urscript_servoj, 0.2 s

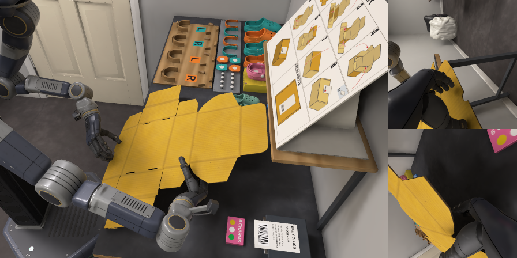R joints 20 58 2 21 66 -92 39, 639 -175 885, -13 98 14, 56 19 -81, 96, tips 15 -13 123, 21 102 125, 4 107 126, -13 107 122, -28 105 102. L joints 7 -25 -22 113 44 -52 -129, 351 -18 769, 76 -21 -62, 26 97 -2, 70, tips 16 -4 124, 21 -89 126, 4 -89 125, -12 -90 122, -28 -91 109. Torso joints 532. Base. Camera 625 -697 1618, 2 68 -73, 100 0 2
servoj([0.3500, 1.0200, 0.0289, 0.3584, 1.1526, -1.5992, 0.6858]) # right
rq_move(0) # right
set_thumb([0.015, -0.013, 0.123]) # right
set_index([0.021, 0.102, 0.125]) # right
set_middle([0.004, 0.107, 0.126]) # right
set_ring([-0.013, 0.107, 0.122]) # right
set_little([-0.028, 0.105, 0.102]) # right
servoj([0.1264, -0.4290, -0.3895, 1.9699, 0.7627, -0.9123, -2.2469]) # left
rq_move(69) # left
set_thumb([0.016, -0.004, 0.124]) # left
set_index([0.021, -0.089, 0.126]) # left
set_middle([0.004, -0.089, 0.125]) # left
set_ring([-0.012, -0.090, 0.122]) # left
set_little([-0.028, -0.091, 0.109]) # left
set_torso([0.532])
set_base([0.000, 0.000, 0.0000])

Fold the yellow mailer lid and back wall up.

servoj([0.3501, 0.9928, 0.0319, 0.4033, 1.1554, -1.5983, 0.6977]) # right
set_index([0.021, 0.105, 0.125]) # right
set_ring([-0.012, 0.106, 0.122]) # right
servoj([0.1267, -0.4233, -0.3876, 1.9650, 0.7706, -0.9155, -2.2496]) # left
rq_move(71) # left
set_thumb([0.016, -0.005, 0.124]) # left
set_base([0.000, 0.000, 0.0003])
